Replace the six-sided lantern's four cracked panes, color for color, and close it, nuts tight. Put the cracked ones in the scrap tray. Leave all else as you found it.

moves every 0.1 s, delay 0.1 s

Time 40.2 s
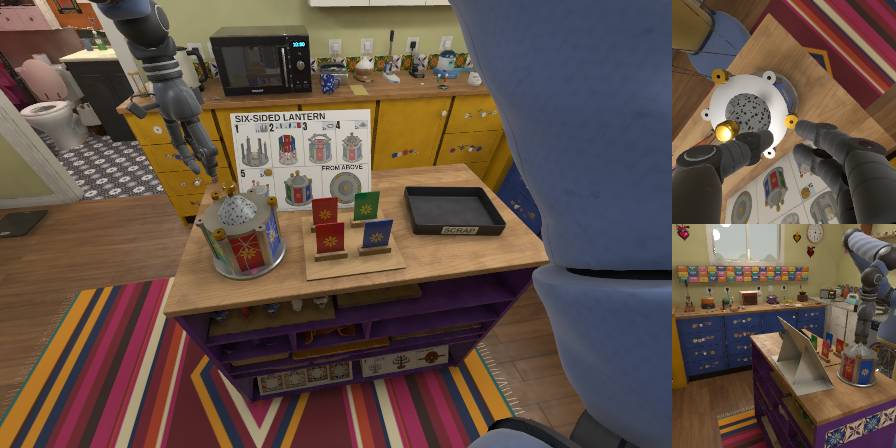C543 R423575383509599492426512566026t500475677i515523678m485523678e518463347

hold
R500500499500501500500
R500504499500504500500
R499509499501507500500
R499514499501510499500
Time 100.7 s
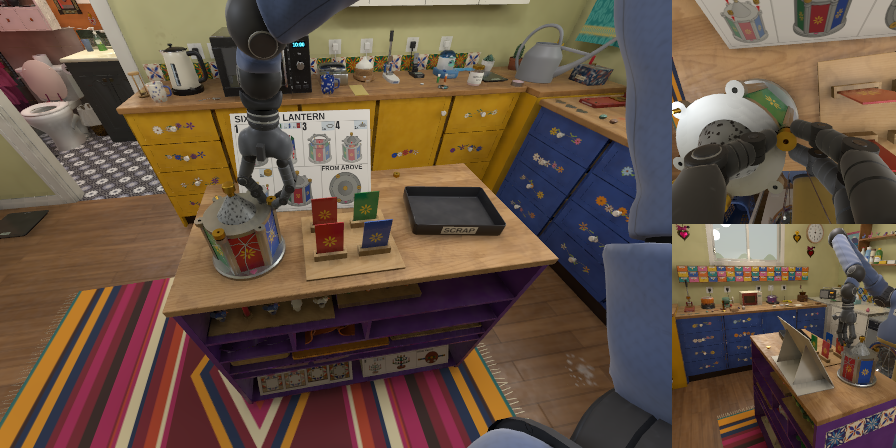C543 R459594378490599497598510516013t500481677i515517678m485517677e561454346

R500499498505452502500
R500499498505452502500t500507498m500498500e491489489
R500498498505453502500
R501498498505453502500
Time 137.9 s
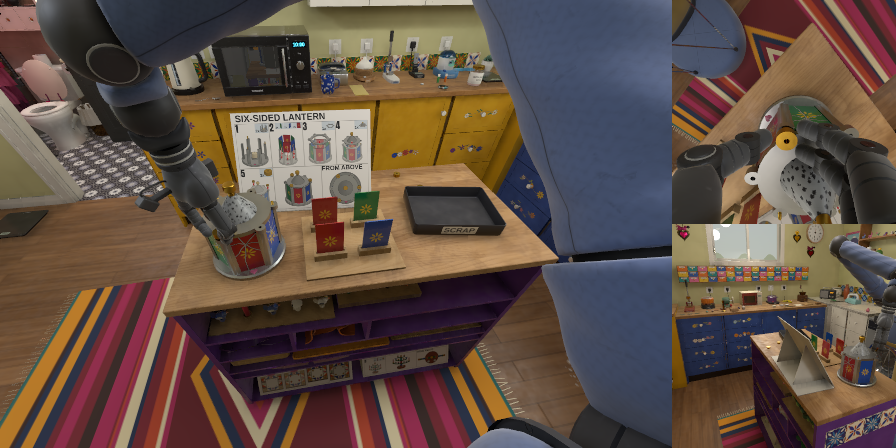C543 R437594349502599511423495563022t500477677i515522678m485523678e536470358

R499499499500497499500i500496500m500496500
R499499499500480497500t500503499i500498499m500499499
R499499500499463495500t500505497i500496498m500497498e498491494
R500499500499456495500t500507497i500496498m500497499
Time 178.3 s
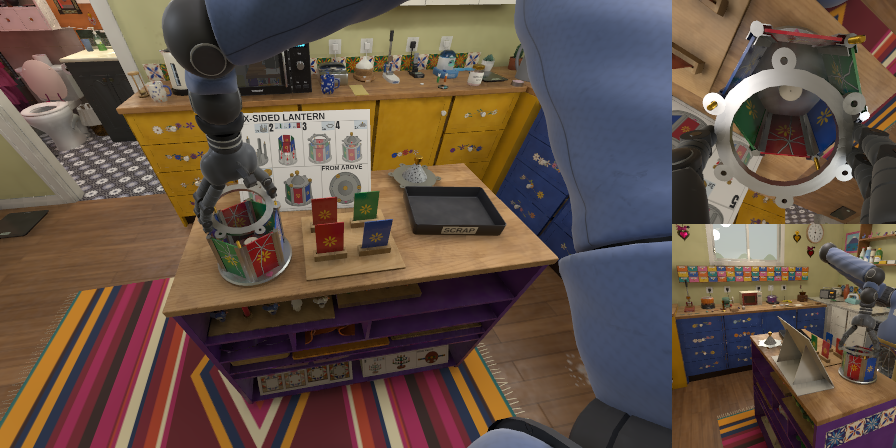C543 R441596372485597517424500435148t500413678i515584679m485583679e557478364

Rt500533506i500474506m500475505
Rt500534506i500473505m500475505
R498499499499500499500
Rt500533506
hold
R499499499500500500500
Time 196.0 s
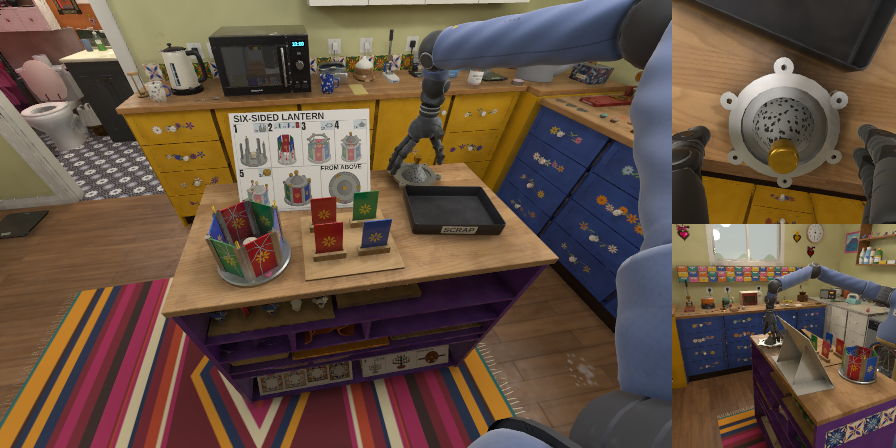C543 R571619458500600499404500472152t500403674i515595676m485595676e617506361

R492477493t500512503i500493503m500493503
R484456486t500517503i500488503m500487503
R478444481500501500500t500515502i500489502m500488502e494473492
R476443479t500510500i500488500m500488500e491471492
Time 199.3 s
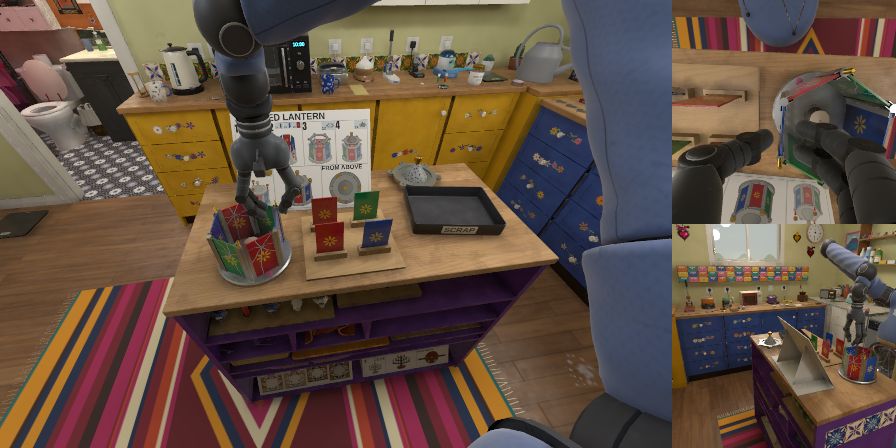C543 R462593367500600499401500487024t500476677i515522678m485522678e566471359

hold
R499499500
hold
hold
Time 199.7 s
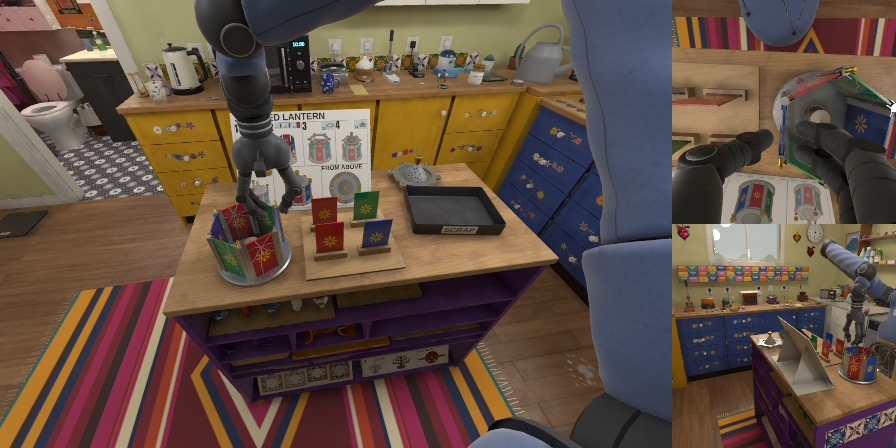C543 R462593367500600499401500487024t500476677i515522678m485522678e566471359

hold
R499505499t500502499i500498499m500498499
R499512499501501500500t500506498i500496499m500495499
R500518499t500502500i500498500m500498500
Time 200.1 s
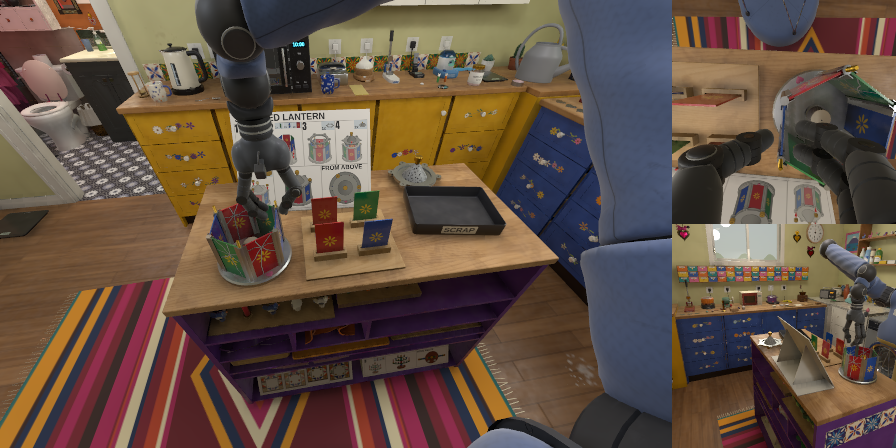C543 R462596368500600500401500488020t500478676i515521677m485521677e566473360

R500520499t500505499i500496499m500496499
R499518499t500498501i500501501m500501501e496510507
R499513498
R499506498
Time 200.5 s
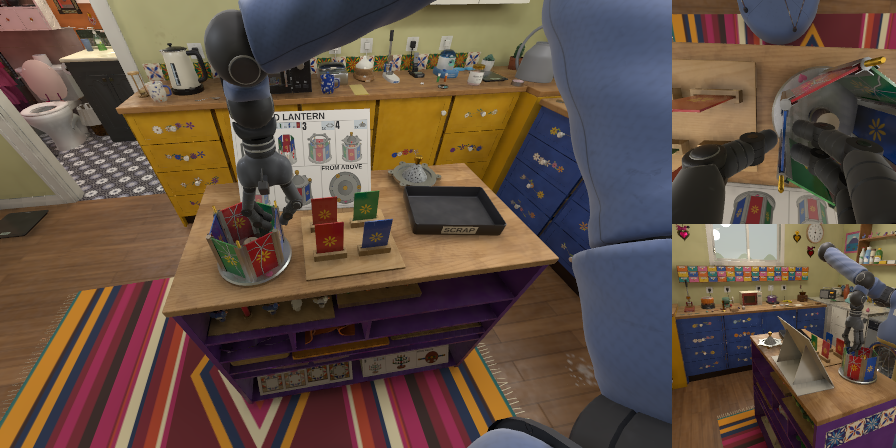C543 R462604367500600500401500488018t500479676i515520678m485520678e564477363

Rm500501500
hold
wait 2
Rt500504500i500495500m500496500
Rt500505500m500495500
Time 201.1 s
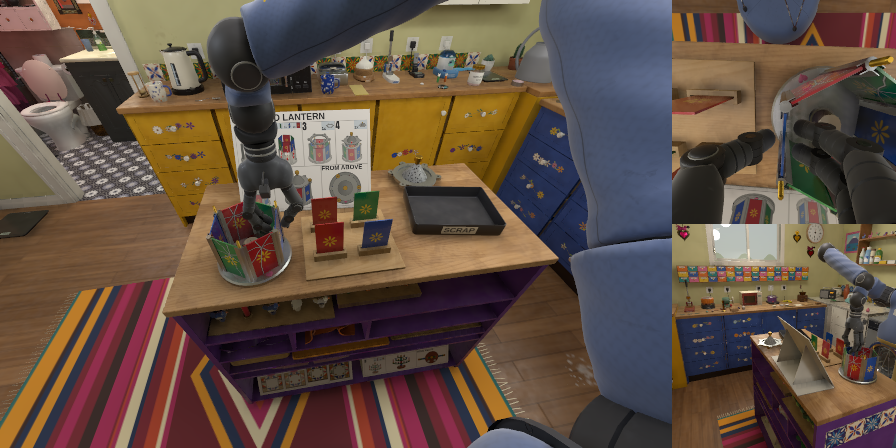C543 R462605367500600500401500488019t500478676i515520678m485520678e564477363

Ri500494500m500495500
Rt500505500i500494500m500495500
Rt500505500i500494500m500495500
Rt500505500i500494500m500495500
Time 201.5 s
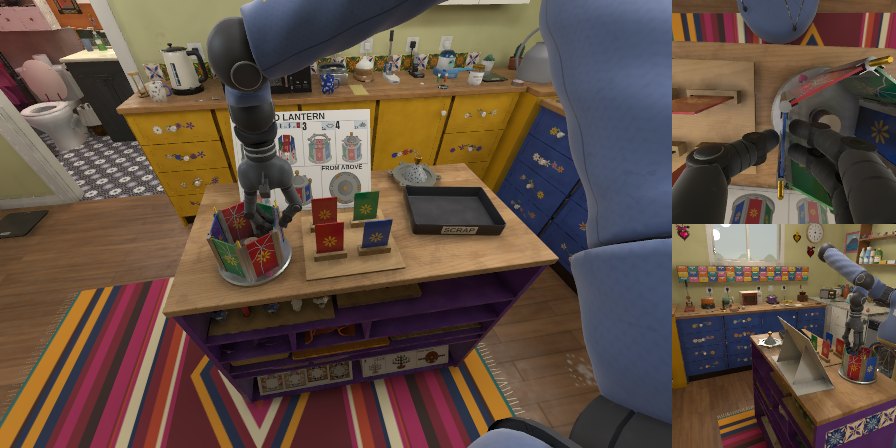C543 R462604367500600500401500488006t500485676i515513679m485514678e564477363

Rt500505500i500494500m500495500
Rt500499500i500499500m500495500
Rt500510495i500491495m500492496
Rt500522488i500482491m500485492
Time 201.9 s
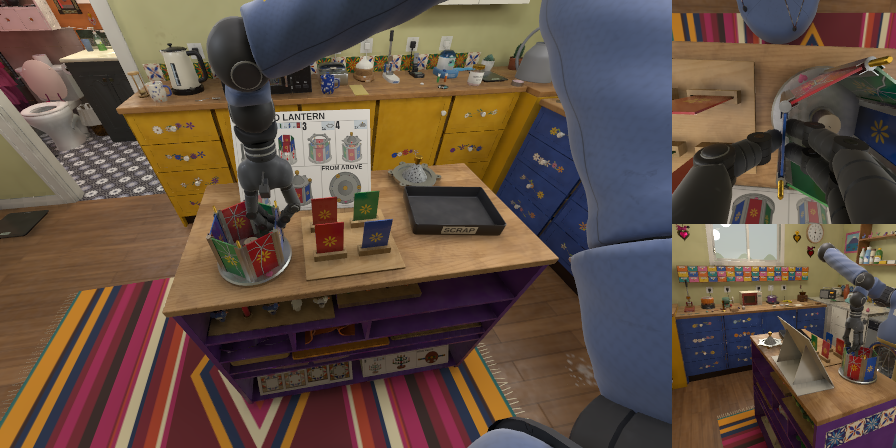C543 R462604368500600500401500488000t500487677i515509679m485509679e564477363

R499498499t500530482i500477487m500479488
R499490499t500529483i500478488
R499481498t500528484i500477488
R500472498
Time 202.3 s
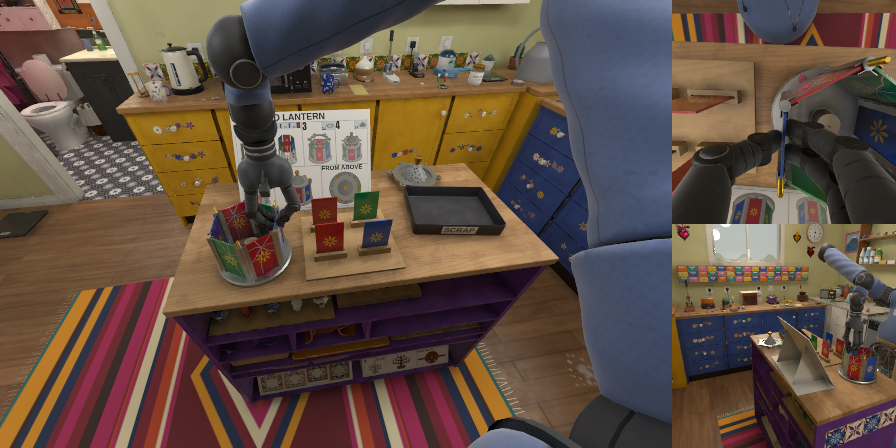C543 R462602367500600500401500488000t500489675i515508677m485508677e565475362

R500466499e505482488
R499462499e504480486
R499463498e504482487
R499464499e504484487
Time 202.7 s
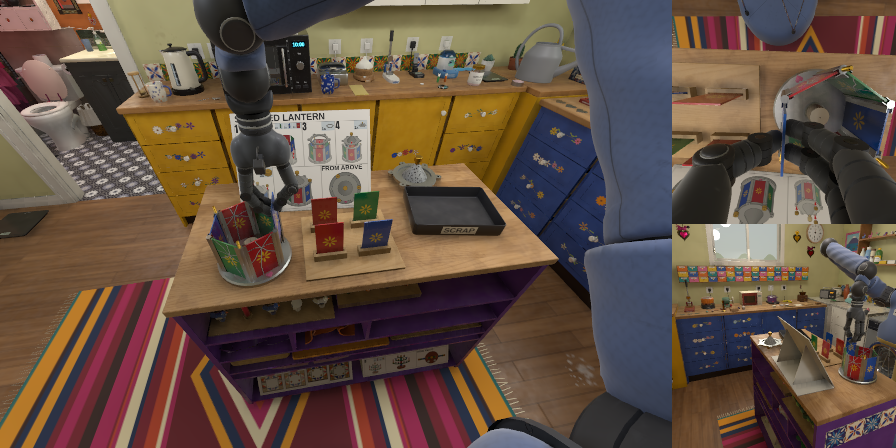C543 R462587367500600500401500488000t500489675i515508677m485508677e568467356

R499463500e503483486
R500460499e503482485
R503460500e507483485
R521471509500501501500e527493489
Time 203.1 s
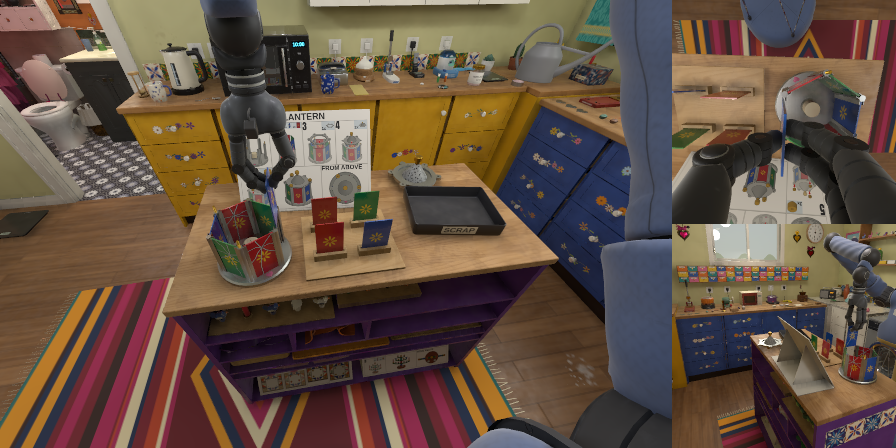C543 R463570368500600500401500488000t500489675i515508677m485508677e570458349

R541485519499501503500e549505494
R553496525499502505500e560513496
R555502526499502505500e560517495
R554504525500502505500e558519493
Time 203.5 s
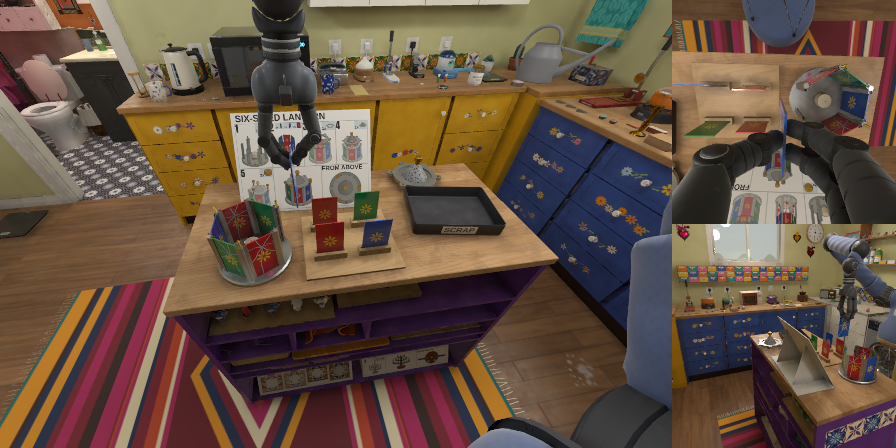C543 R481565377494600499401494490000t500489675i515508677m485508677e595463346

R553504524500502504500e556520491
R553504524500502504500e553521489
R554504525500502504500e551523487
R554504525500503504500e548523486
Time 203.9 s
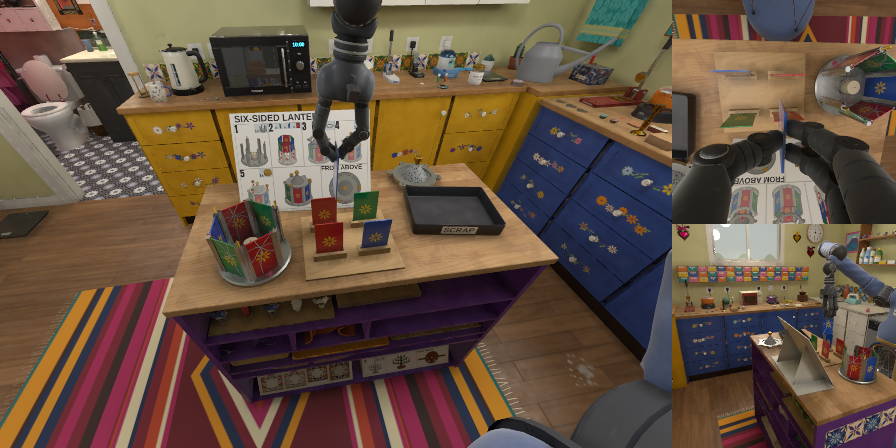C543 R505567389486599498401486493000t500489675i515508677m485508677e620472340

R554504525500503504500e545523485
R553506525500502504500e542523485
R552509525500502505500e539525485
R551515524500502504500e535526487
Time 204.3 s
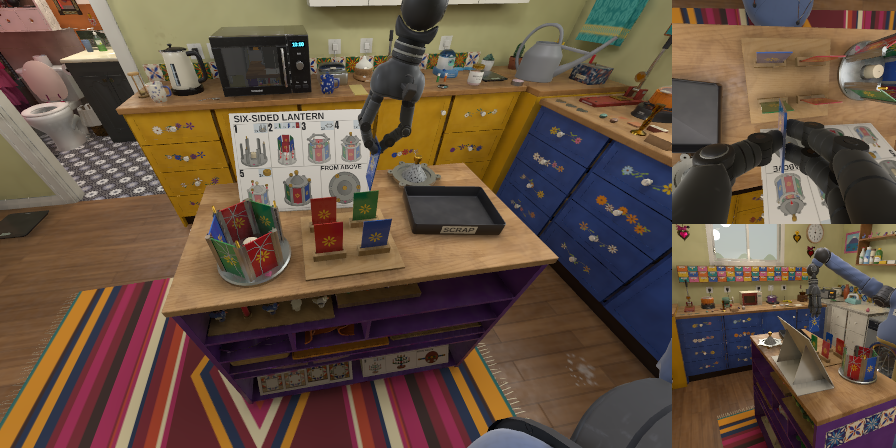C543 R529571400478597498403478497000t500489675i515508677m485508677e638482333

R551521523501502504500e532528488
R548525523501502504500e529529490
R547528521501502504500e526529491
R543527519501502503500e522526492
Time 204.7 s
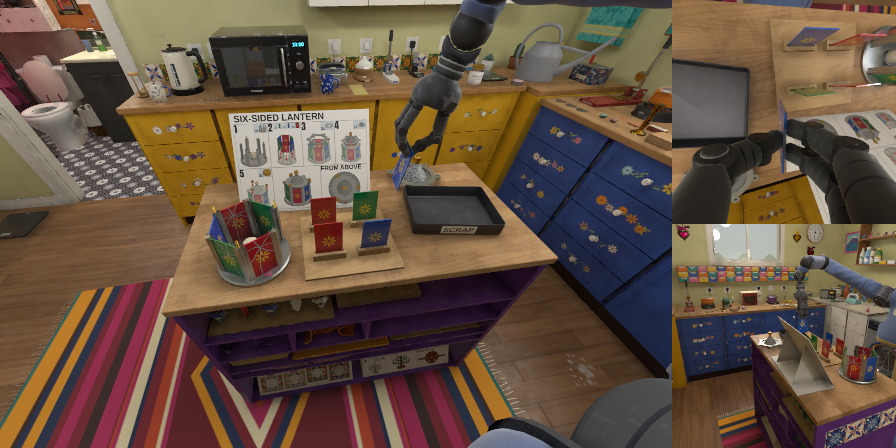C543 R552581411470595499405470500000t500489675i515508677m485508677e652494328

R537523517501502502500e517522494
R526517512501501502500e511517497
R516510507500501501500e507511498
R508503503e503505499
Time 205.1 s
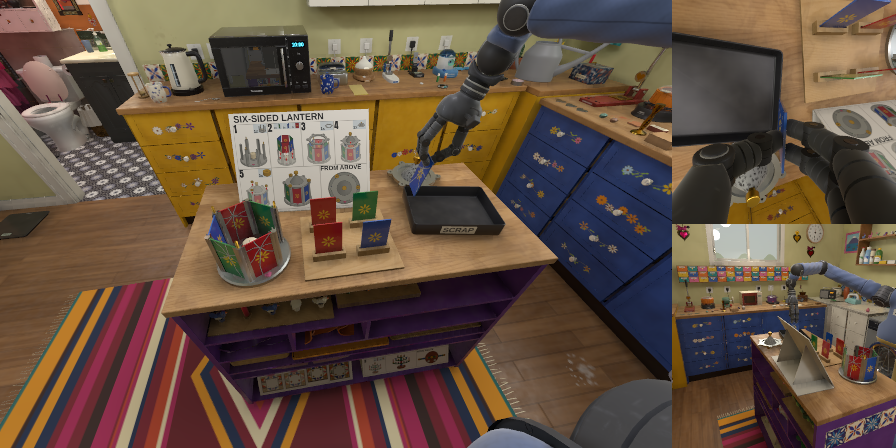C543 R566591418466594499406466501000t500489675i515508677m485508677e657502326

hold
hold
hold
R499499499501500500500
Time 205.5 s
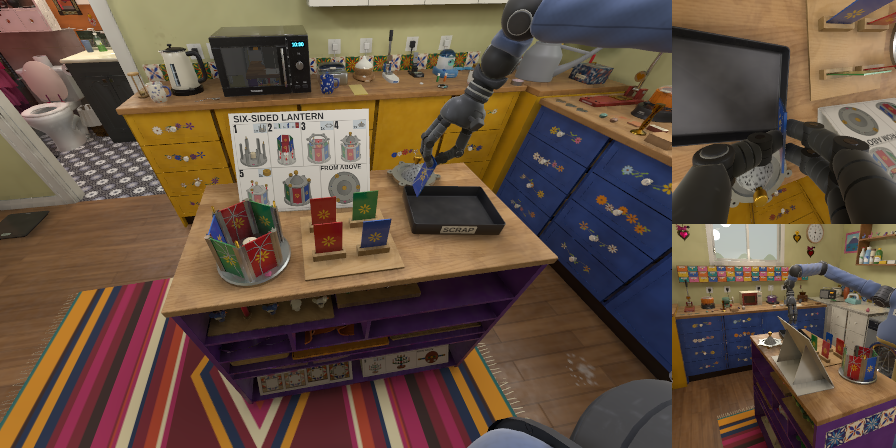C543 R568592419466594500406466502000t500489675i515508677m485508677e657502326

hold
R499503498
R497511498
R497520498e504521507
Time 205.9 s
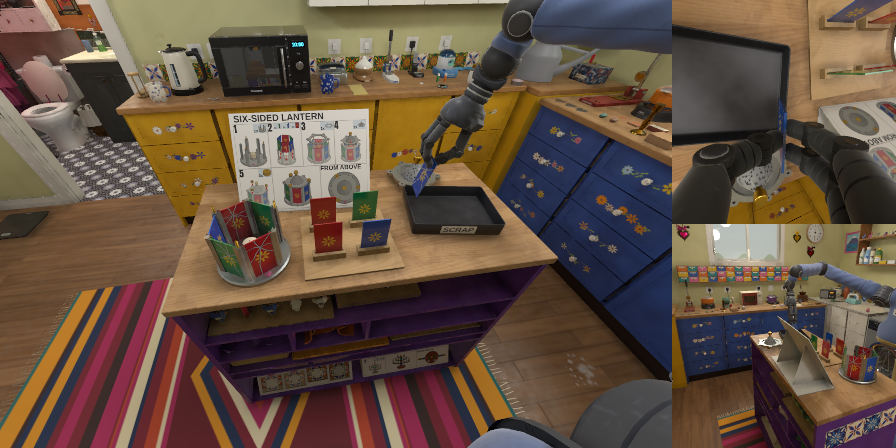C543 R568593419466594500406466502000t500489675i515508677m485508677e658503326

R498526498e505525507
R499526498
R499520498
R498511498
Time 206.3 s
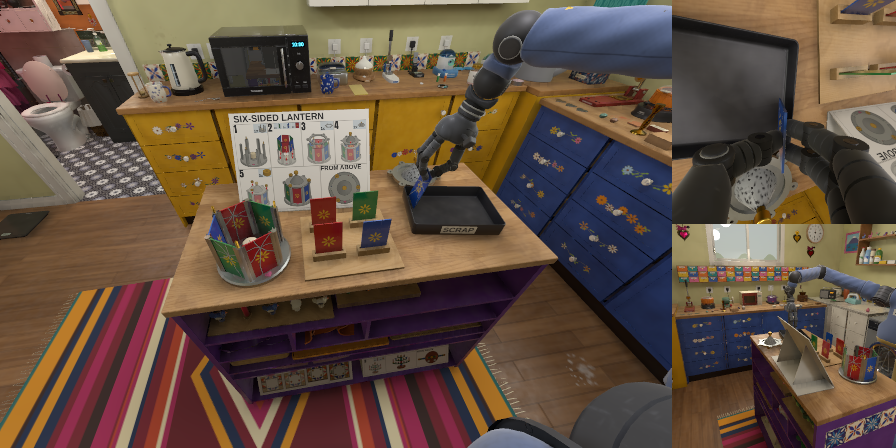C543 R567605419466594500406466502000t500489675i515508677m485508677e659511328

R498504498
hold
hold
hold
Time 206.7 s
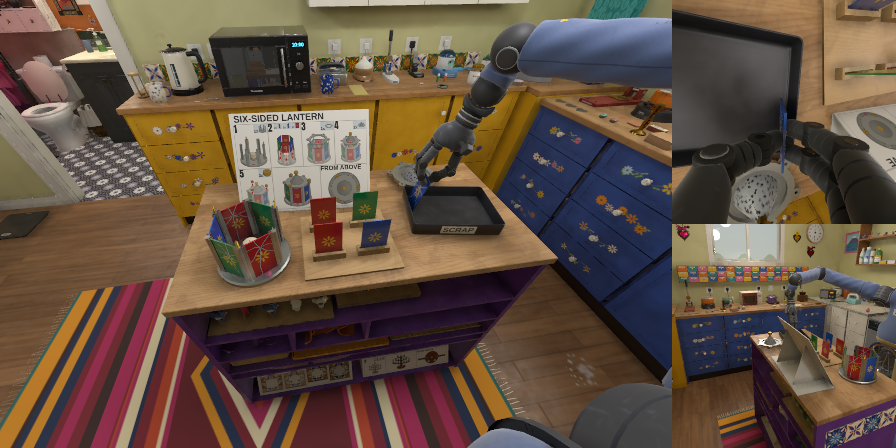C543 R567607419466594500406466502000t500489675i515508677m485508677e659512328

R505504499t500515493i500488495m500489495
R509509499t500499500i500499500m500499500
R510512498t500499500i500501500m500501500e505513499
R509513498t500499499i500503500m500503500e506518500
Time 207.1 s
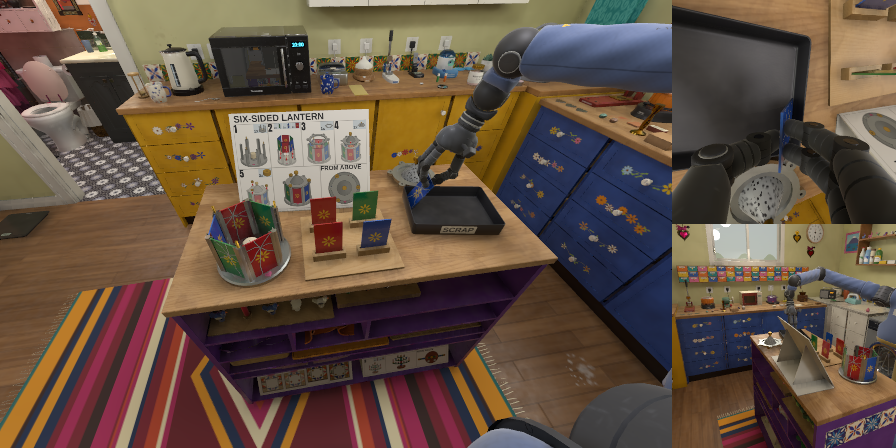C543 R570610419466594500406466502001t500486676i515509678m485509677e661514327

R507516499t500498499i500504500m500504500e504516501
R506516499t500493500i500510500m500509500
R506516498t500486500i500517500m500515500
R506517498i500513500m500512501
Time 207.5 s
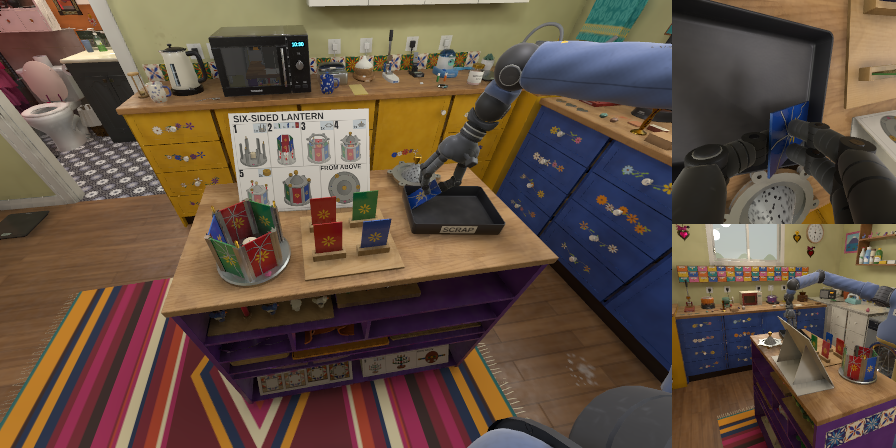C543 R574618418466594500406466502018t500478676i515519678m485518677e663520327

R506517499t500493501
R504515499i500501501
R502510499
R502504499i500499500
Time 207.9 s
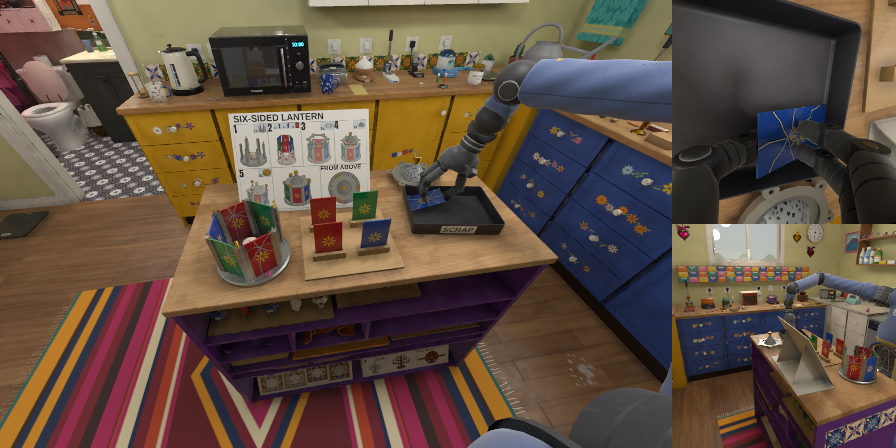C543 R576625418466594500406466502033t500470677i515526678m485525678e664523327

R505500498t500501500
R510498498
R515498499
R517497499e504499494
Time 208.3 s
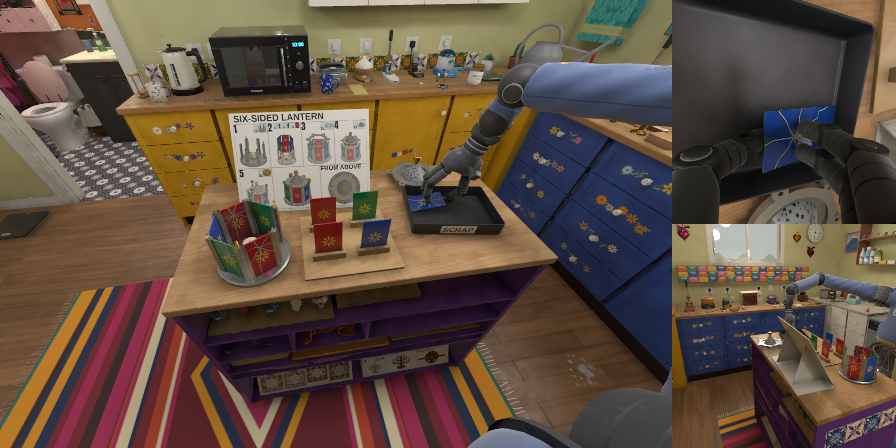C543 R581626418466594500406466502032t500471677i515525678m485525678e666524325

R511492498e502497496
R503485498t500501500
R499479499t500502500
R497475498500498499500e496487501
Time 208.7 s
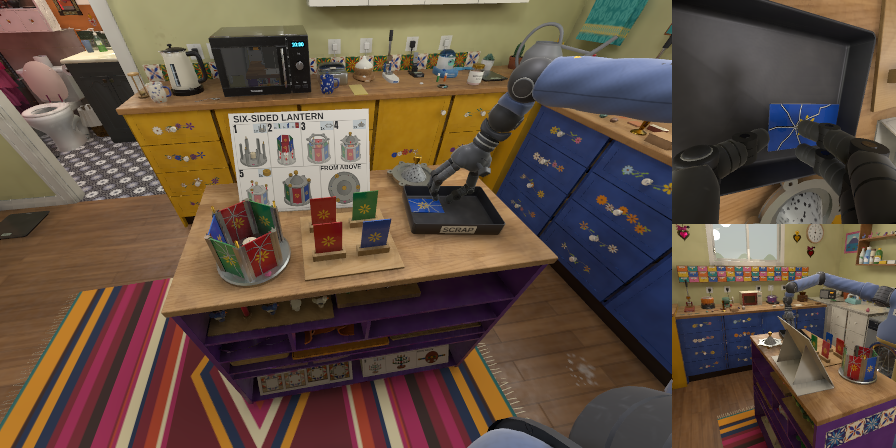C543 R583620418466594501406466502031t500472677i515525678m485525678e667522323

R488472490500490498500e490479506
R475470480500481496500e483473512
R462474471501472493500
R454478464502464492500
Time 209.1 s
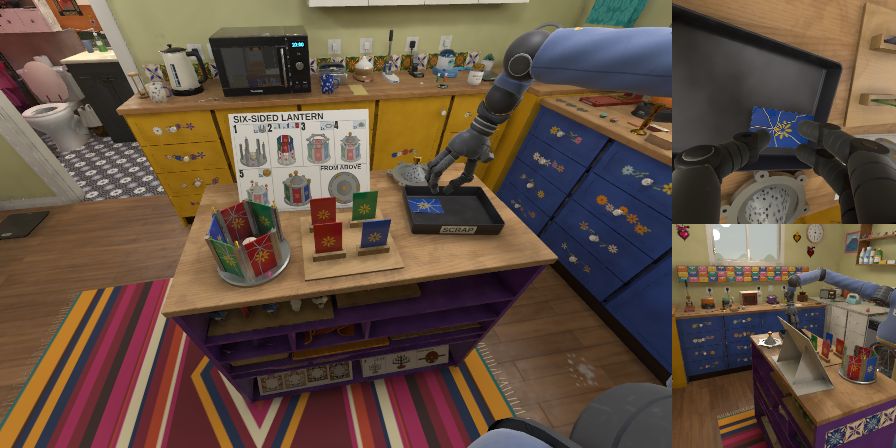C543 R574609410472596494407472476030t500473677i515525678m485525678e660511326

R451480461502461492500
R451481460503461493500e465466521
R450482458504460494500e464465518
R451481458505460494500e465467515
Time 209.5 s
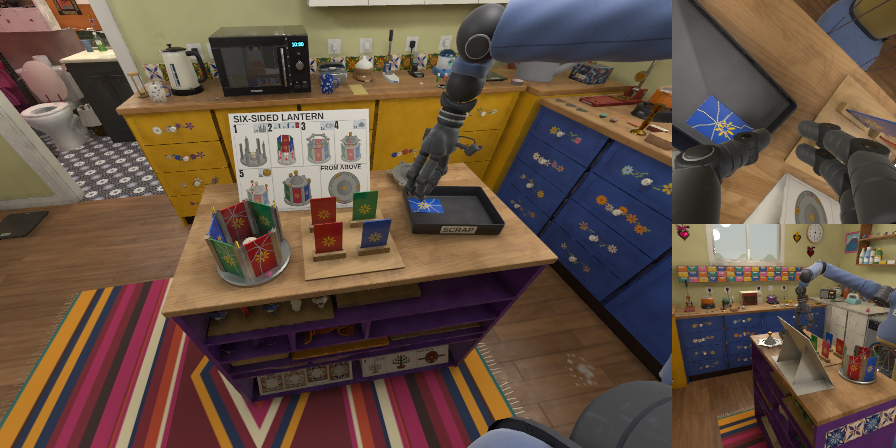C543 R553601393489599488435484425030t500473677i515525678m485525678e646495335

R451482458506460495500e466469513
R452483460506461497500e469472510
R455487462506463499500e472476507
R460492465506468500500
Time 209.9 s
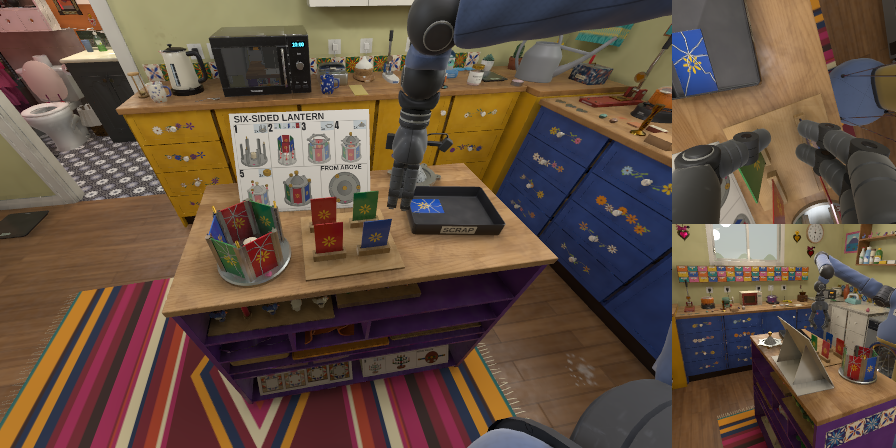C543 R533594376500600496489496401030t500473677i515525678m485525678e631481339

R470497473504476500500
R481499483502484501500
R490500492501492501500
hold
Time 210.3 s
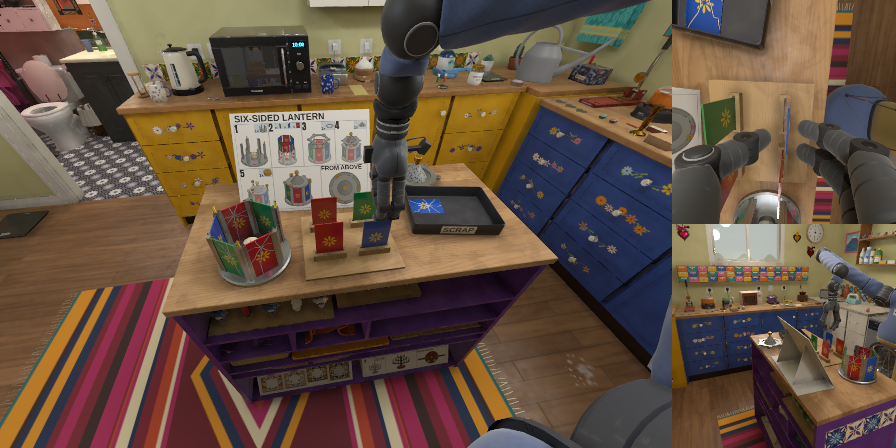C543 R525594369501600501515501401030t500473677i515525678m485525678e625478341

hold
hold
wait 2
R498499498
hold
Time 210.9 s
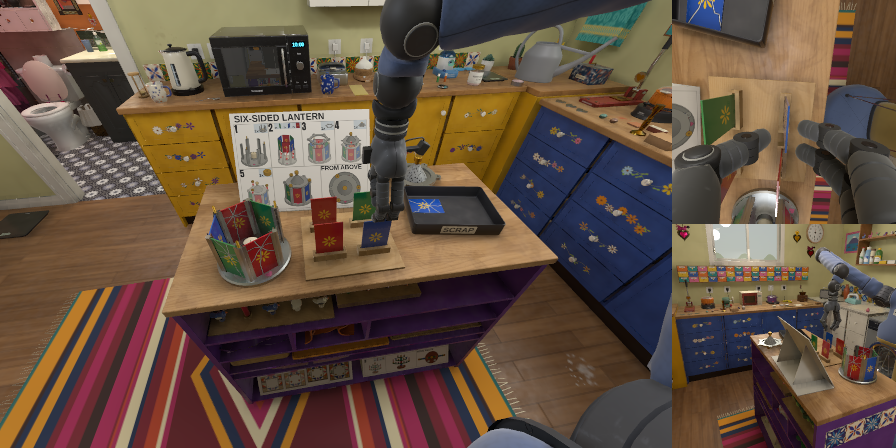C543 R524594368501600501515501401030t500473677i515525678m485525678e625478341

R499498498
hold
hold
R499505498t500505500i500496500m500496500
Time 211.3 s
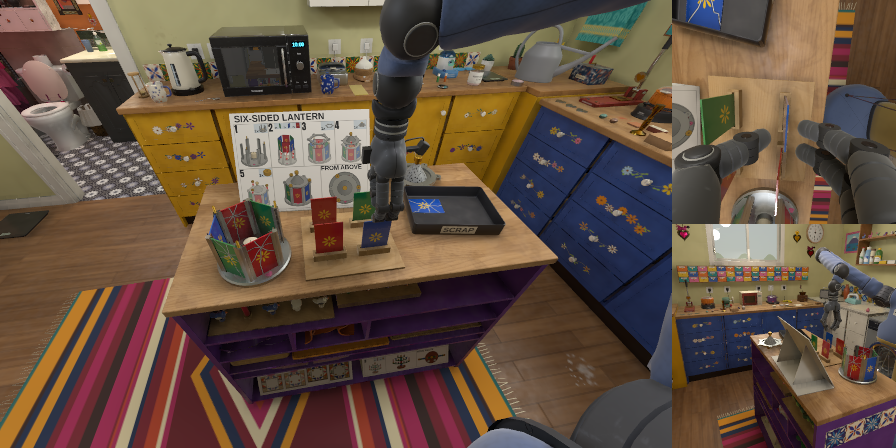C543 R524594368501600501515501401030t500473677i515525678m485525678e625478341

R500512498t500505498i500497499m500497499
R500517497499501500500t500513495i500490497m500490497e502510506
R500520497t500503500i500499500m500498500e502511507
R499518497t500508498i500494499m500494499e502511507
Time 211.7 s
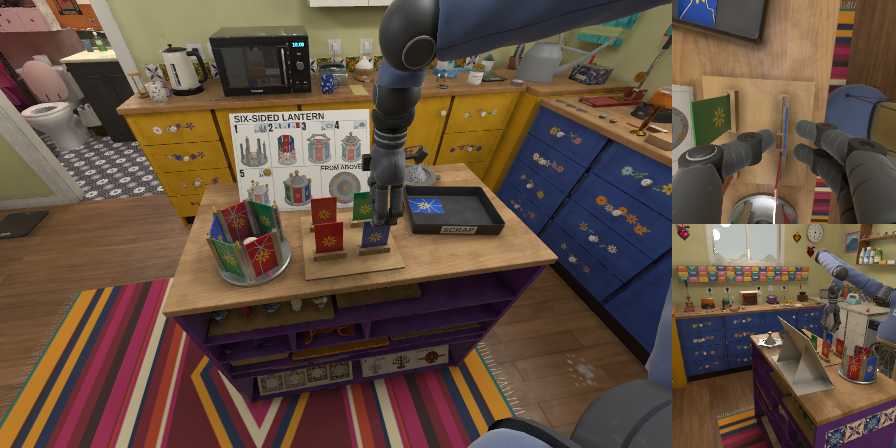C543 R524600368501600500514500401014t500482674i515519676m485519676e625481344

R499513497t500495503i500502502m500502502e503510505
R500506498t500495502m500502501e503507502
Re504504500
hold
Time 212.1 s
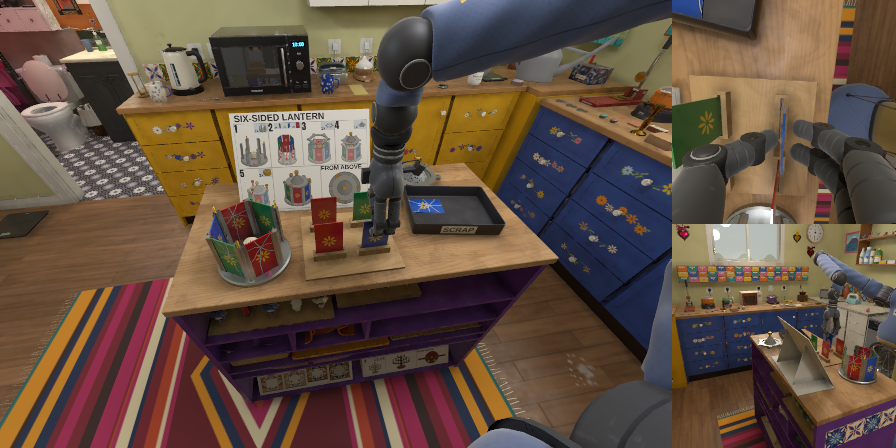C543 R525605367501600500514500401018t500479676i515520678m485520678e625483345

hold
Rt500504500i500495500m500496500
Rt500505500m500495500
Rt500505500i500494500m500495500
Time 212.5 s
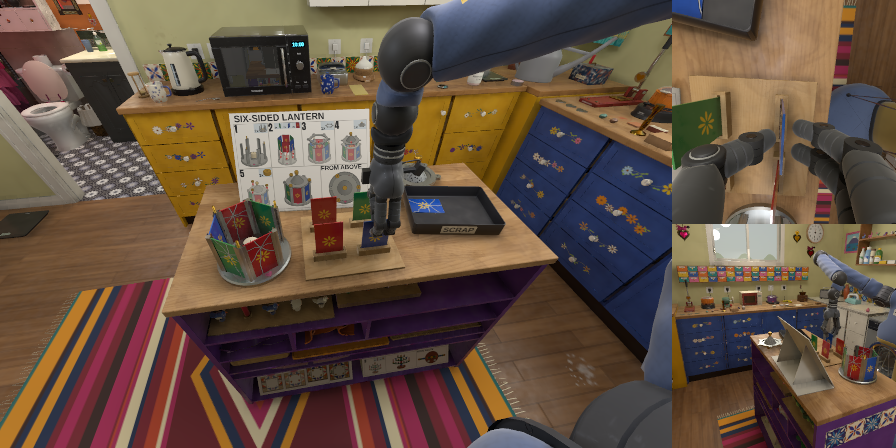C543 R525605367500600500514500401013t500481677i515517678m485518678e625483345

Rt500505500i500494500m500495500
Rt500505500i500494500m500495500
Rt500505500i500494500m500495500
Rt500505500i500495500m500495500
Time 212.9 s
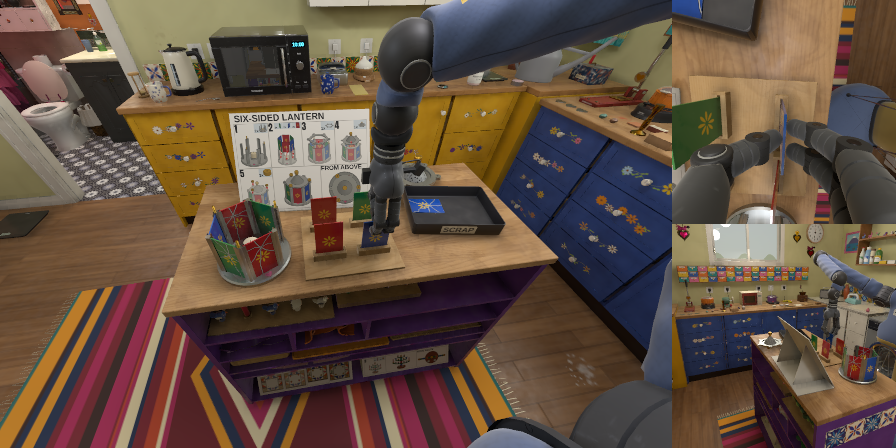C543 R525605367500600500514500401002t500487677i515510679m485512678e625483345

Rt500501500i500499500m500495500
Rt500511495i500491496m500492497
Rt500522488i500482491m500485492
R499498499t500531482i500475487m500478488
